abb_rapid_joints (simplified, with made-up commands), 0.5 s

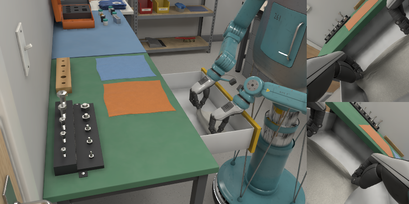R joints 15 24 -58 102 -12 -69 65, 376 -97 747, -1 0 -100, 100 -1 -1, 0, tips 15 36 124, 21 48 125, 4 46 125. L joints 13 23 -57 102 -14 -69 64, 372 92 746, 0 0 -100, -100 0 0, 0, tips 16 -45 124, 21 -58 125, 4 -56 125. Torso joints 363. Base. Camera 868 876 1430, -24 -81 -53, -96 26 4
T_ROB_R: MoveAbsJ [14.6,23.6,-57.6,101.9,-12.0,-68.8,64.6], v10, fine, tool0;
T_ROB_R: g_MoveTo 0.0;
T_ROB_R: Set_thumb [14.8,36.0,124.3];
T_ROB_R: Set_index [20.6,47.8,124.8];
T_ROB_R: Set_middle [4.4,45.6,124.9];
T_ROB_L: MoveAbsJ [13.3,22.5,-56.9,102.1,-13.5,-68.9,63.9], v10, fine, tool0;
T_ROB_L: g_MoveTo 0.0;
T_ROB_L: Set_thumb [15.8,-44.5,123.9];
T_ROB_L: Set_index [21.3,-57.8,124.9];
T_ROB_L: Set_middle [4.3,-55.8,125.0];
Set_torso [363.0];
Set_base [0.0,0.0,0.0];

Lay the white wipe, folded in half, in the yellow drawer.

T_ROB_R: MoveAbsJ [16.6,23.1,-58.4,98.6,-11.1,-66.9,65.4], v30, fine, tool0;
T_ROB_R: Set_thumb [16.8,51.8,118.2];
T_ROB_R: Set_index [19.5,36.3,119.7];
T_ROB_R: Set_middle [4.9,40.8,121.8];
T_ROB_L: MoveAbsJ [14.4,21.6,-56.6,98.8,-13.1,-66.9,63.7], v30, fine, tool0;
T_ROB_L: Set_thumb [16.4,-59.1,118.1];
T_ROB_L: Set_index [20.6,-49.0,121.8];
T_ROB_L: Set_middle [4.7,-52.6,123.7];
